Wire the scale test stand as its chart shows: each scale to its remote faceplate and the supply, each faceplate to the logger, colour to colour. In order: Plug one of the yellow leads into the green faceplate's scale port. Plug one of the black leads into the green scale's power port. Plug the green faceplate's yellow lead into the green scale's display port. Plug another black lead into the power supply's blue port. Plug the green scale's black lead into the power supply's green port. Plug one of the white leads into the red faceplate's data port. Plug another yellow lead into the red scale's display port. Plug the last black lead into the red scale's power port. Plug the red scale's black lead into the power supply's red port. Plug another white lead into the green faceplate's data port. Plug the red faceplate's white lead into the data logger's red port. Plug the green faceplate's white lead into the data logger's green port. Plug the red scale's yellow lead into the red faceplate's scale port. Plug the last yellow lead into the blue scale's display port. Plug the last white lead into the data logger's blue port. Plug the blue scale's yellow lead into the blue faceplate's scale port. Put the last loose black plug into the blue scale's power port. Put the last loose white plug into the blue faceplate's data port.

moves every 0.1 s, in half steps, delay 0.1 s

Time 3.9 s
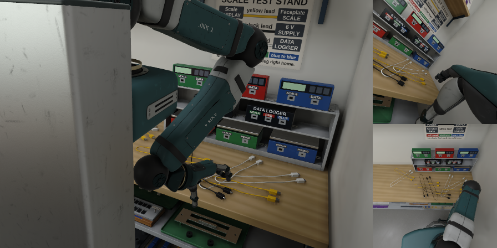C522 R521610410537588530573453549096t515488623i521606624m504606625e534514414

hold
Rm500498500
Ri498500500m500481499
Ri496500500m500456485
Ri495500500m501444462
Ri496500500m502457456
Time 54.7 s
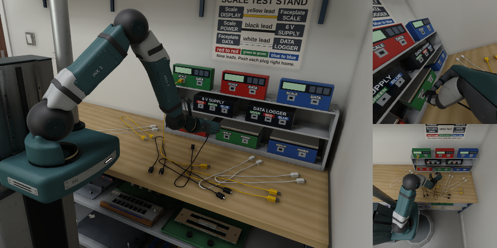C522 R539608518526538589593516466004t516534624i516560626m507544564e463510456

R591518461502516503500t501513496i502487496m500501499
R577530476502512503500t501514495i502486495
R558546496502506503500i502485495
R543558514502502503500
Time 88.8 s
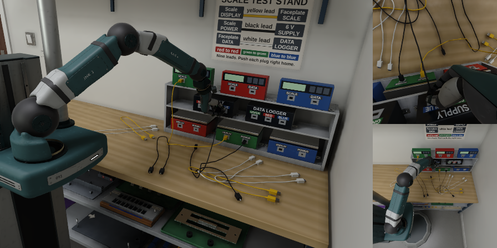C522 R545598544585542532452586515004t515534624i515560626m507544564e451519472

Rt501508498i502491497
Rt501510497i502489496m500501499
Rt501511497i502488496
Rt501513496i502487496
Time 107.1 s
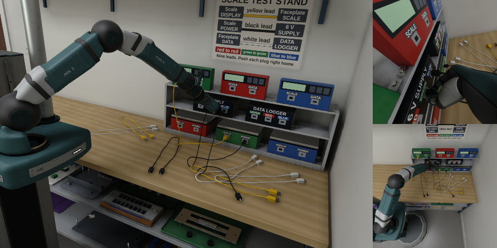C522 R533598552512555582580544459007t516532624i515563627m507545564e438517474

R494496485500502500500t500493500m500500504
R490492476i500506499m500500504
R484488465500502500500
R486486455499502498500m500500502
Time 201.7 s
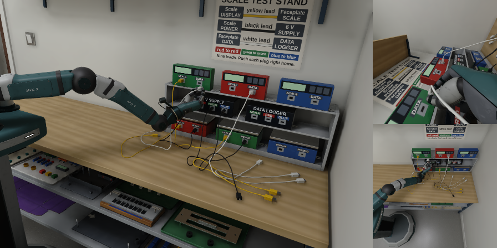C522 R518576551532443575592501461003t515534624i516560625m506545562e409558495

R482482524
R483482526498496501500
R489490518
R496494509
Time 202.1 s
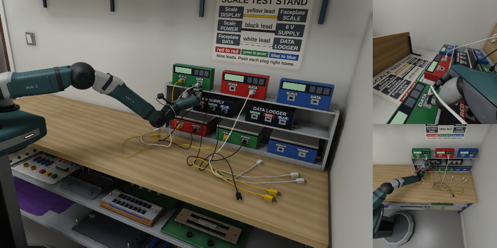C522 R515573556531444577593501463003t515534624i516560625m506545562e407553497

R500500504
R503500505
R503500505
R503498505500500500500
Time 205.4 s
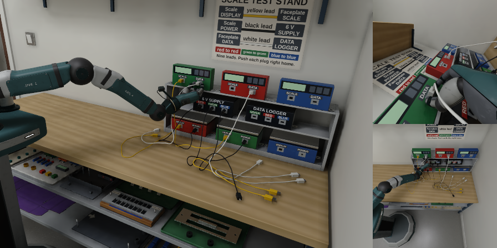C522 R517573561535457583591497460014t515526624i515567625m507543571e406551497

R496506481t500499500i500502500m500500502
R493510472500504500500i500499500m500500502
R490512462m500501502
R485514453500506500500
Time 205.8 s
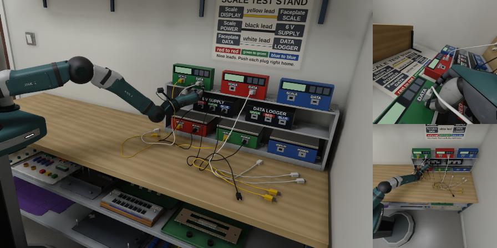C522 R516574556537457583591497458017t515524624i515570625m507543573e406548495

R482518446500506500500
R480518430502508499500
R477522416502510499500
R477520412500510500500
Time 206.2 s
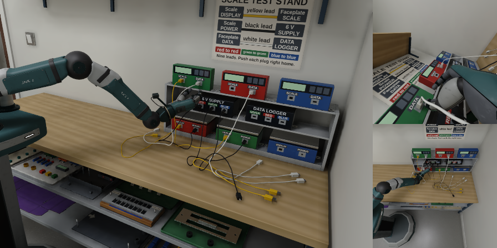C522 R512578542541457580588497453017t515524624i515570625m507543574e407542490

R477520416498512501500
R482524434493510504500
R488530456483510510500
R492542474468510521500
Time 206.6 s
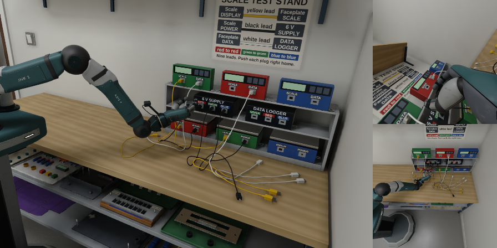C522 R508584526549462578584497446017t515524624i515570625m507543574e407537484

R493554488457510530500
R493558492451506535500
R496556493451504535500
R497542495460500528500
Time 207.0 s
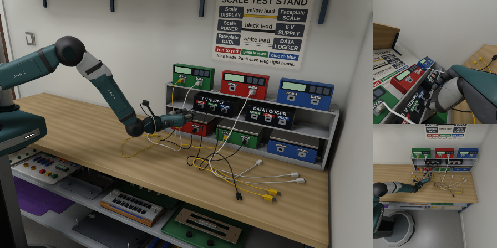C522 R507597523558500581581497442017t515524624i515570625m507543574e403528482

R498528497473500518500
R499514498487500510500
hold
hold
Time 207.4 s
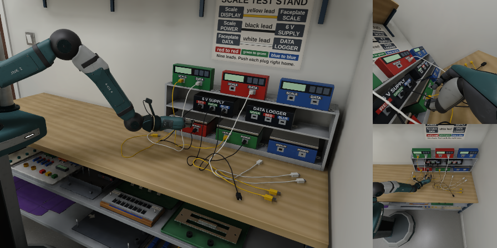C522 R506603523557520580582497442017t515524624i515570625m507543574e402526481

hold
B501500500
B507500500
B518500500
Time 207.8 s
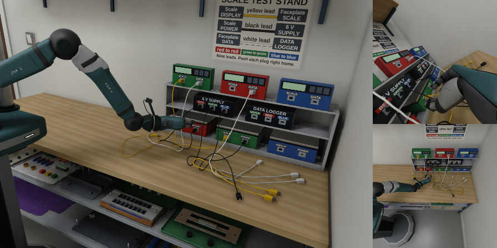C522 R507603522557520580582497442017t515524624i515570625m507543574e403526481

R503502498500500500500 B530500502
B540500503
B549500503
B556501503
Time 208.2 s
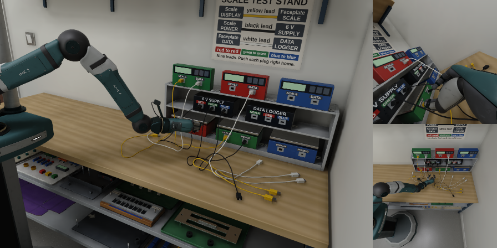C522 R520603515557520579581497442017t515524624i515570625m507543574e418526473

B562501503
B564500500
B564500499
B562500501
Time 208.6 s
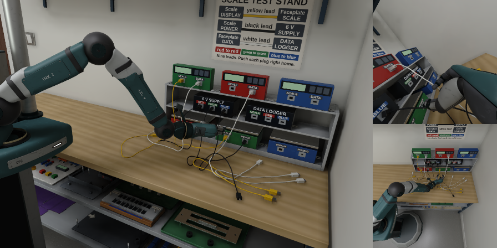C522 R544603504557520580582497442017t515524624i515570625m507543574e443526461

B558500501
B552500500
B544500500
B533500500
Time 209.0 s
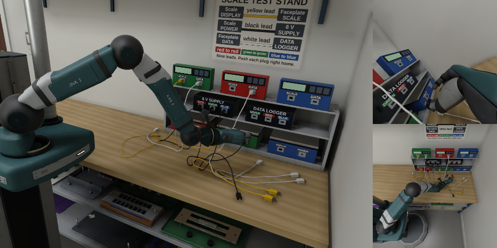C522 R566603494557520580582497443017t515524624i515570625m507543574e463526452

B522500500
B510500500
hold
hold
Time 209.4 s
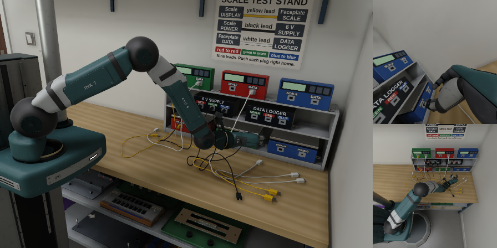C522 R573603491556520580582497443017t515524624i515570625m507543574e468526449

hold
hold
hold
hold
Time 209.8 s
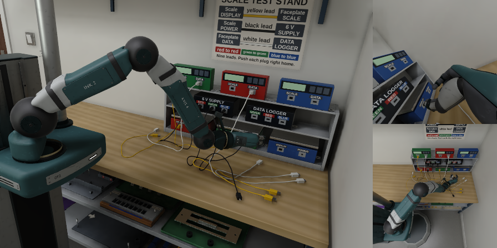C522 R573603491557520580582497443017t515524624i515570625m507543574e468526449

hold
R502498503491498505500
R503502510482496513500
R508526521469492523500
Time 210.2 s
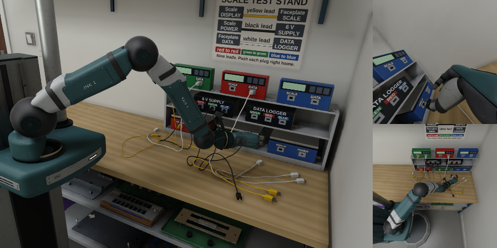C522 R573603491555525579582497443017t515524624i515570625m507543574e467524449

R514554529462488527500
R518578536467488524500
R520590539476488519500
R521594541485490511500
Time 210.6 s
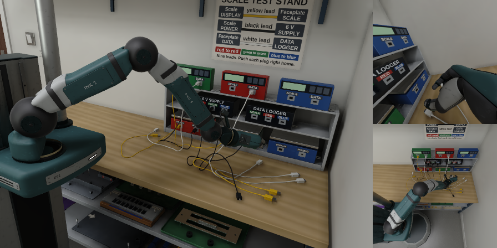C522 R576618498542552574587499451017t515524624i515570625m507543574e470532453

R519586537491492505500
R515564526
R508538514498498501500
R504518507
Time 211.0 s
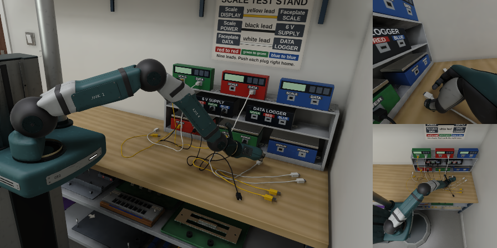C522 R579634505536558573589500455017t515524624i515570625m507543574e475545456

R501508502
R500502500500500500500
hold
hold
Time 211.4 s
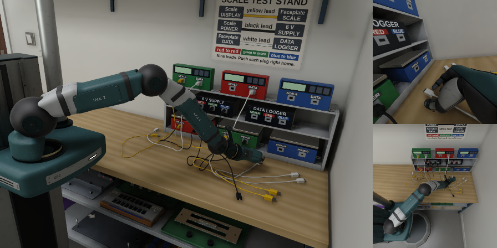C522 R579636506536559573590500456017t515524624i515570625m507543574e475546456

hold
hold
R507502500
R515506503
R524512505
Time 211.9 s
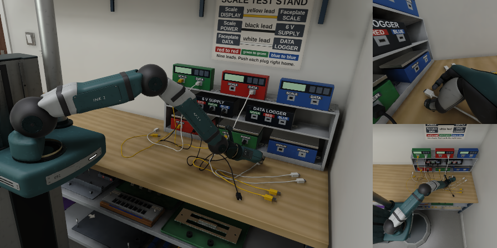C522 R580636506536559573590500456017t515524624i515570625m507543574e475548457

R529516506
R522520506
R512520505
R506514503
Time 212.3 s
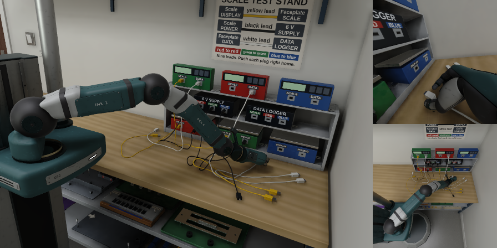C522 R585640508536559572590500456017t515524624i515570625m507543574e477556457

R503508501
R500506500
hold
Rt499500500
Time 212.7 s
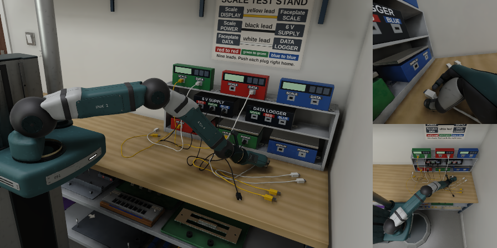C522 R586642508536559573590500456017t516524624i515570625m507543574e477557457

Rt499505500i500496500
hold
Ri500495500
Rt499505500i500495500
Ri500495500
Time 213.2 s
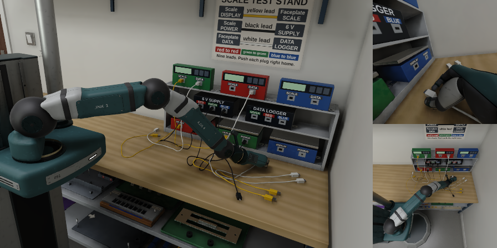C522 R586642508536559573590500456011t516529625i515565625m507543574e477557457

Rt499504500i500495500
Rt499505500i500495500
Rt499505500i501494500
Rt499502499i500498499
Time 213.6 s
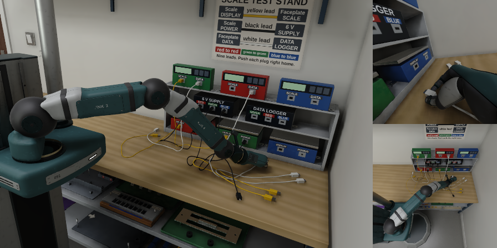C522 R586642508536558573590500456005t516532625i515562626m507544574e477557457

Rt500506498i501493498m500500499
Rt500512496i502488496m500500497
Rt500515495i502485495
Ri502486495m500500497
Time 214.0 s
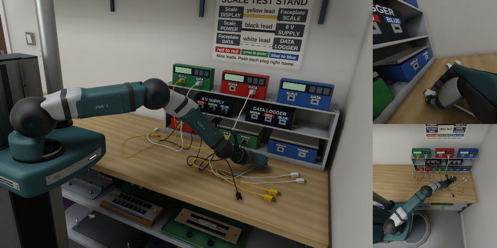C522 R586642508536559573590500456004t516533624i516560625m507544572e477557457

Rt500515495i502486495m500500497
Rm500500497
Rm500500497
hold
R499500498m500500497
R499492498
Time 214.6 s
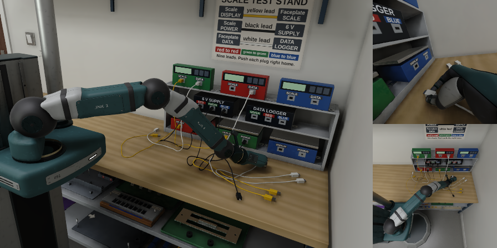C522 R586642508536559573590500456003t516534624i516560625m507544568e477557457

R501478497
R501454495499500498500t501510497i502490496m500500497
R502430492t501506499i501493498
R502410492499500498500m500501498
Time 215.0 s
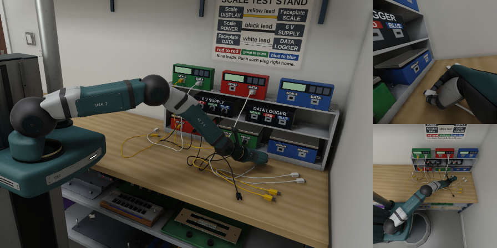C522 R586635507536559572590499455003t515534624i516560625m507544565e476549456

R503398494498500497500t501507498i501492498
R505392504t501507498i501493498
R508396518497496499500m500500501
R508412530
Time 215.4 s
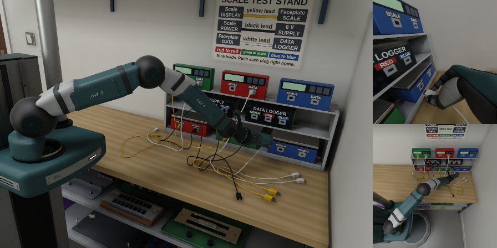C522 R587613507537559572590497456004t515534624i516560626m507545563e471536455

R508430537500496500500
R507452540500496500500
R506472538500496500500
R504486530500496500500t501508498i501491498
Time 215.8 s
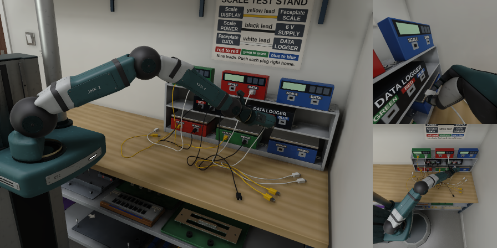C522 R589599515534559573591497459004t515534624i515560626m507545564e470534457

R502492520t501506498i501493498
hold
R499498503t502506498
hold
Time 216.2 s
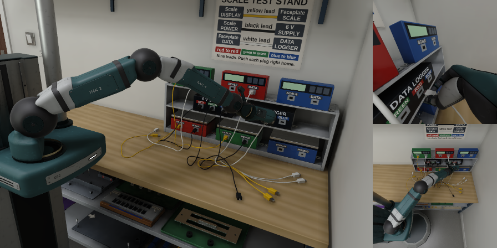C522 R589598518533559573592497460004t515533624i515560626m507545564e470535458

hold
hold
hold
hold
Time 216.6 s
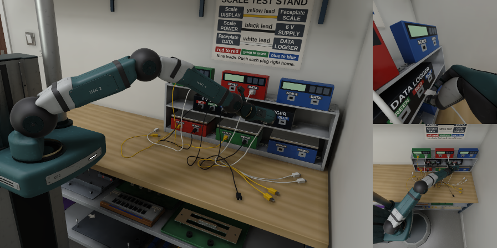C522 R589598519533559573592497461004t516533624i516560626m507545564e470535458

R503500505498498501500
R505498509497498502500
R505500509
R504500507
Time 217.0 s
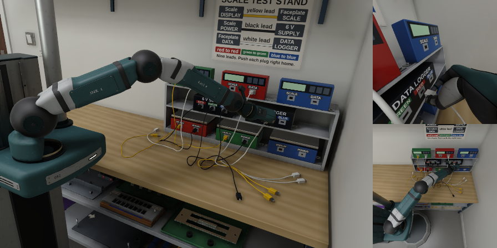C522 R590598520532561573592497462004t516533624i516560626m507545564e470537459

R503498505
R503498505
R503500505
R505500504
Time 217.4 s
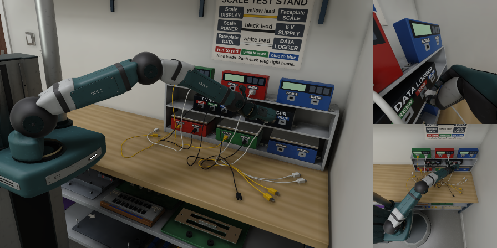C522 R591598521532561573592498462004t516533624i516560626m507545564e471538459

R503500505500500500500
R502500503t500508498i501492497
Ri501492498
Rt500509498i501491497m500500499
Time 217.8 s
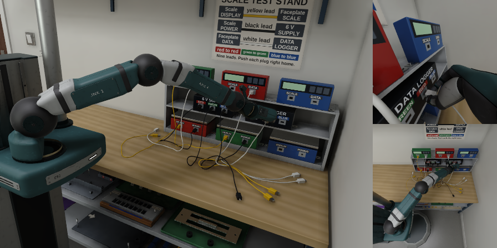C522 R591598522532561573592498462004t516533624i516560625m507545564e471539459

Rt501507498i501494498
Ri501492498
Ri501493498
Rt502506499m500500501
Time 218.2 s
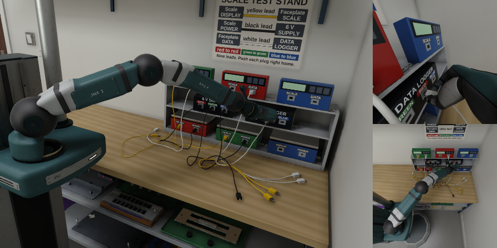C522 R591598522532561573592498462004t516534624i516560626m507545563e471539459

hold
R499500503502500499500t501508498i501491497
R499500503507504500500t501513496i502488496
R499502503515506503500t502515495i503486495m500500499
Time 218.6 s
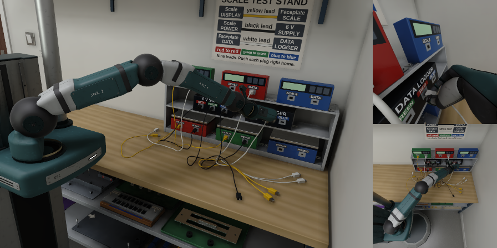C522 R591598522532559574592499461003t516534624i516559625m507545564e471539459

R499502505518508503500t502517494i503483494
R499502505515506503500t503519493i504480492
R500500504510504501500t503522491i504477490
Rt503524490i504474488
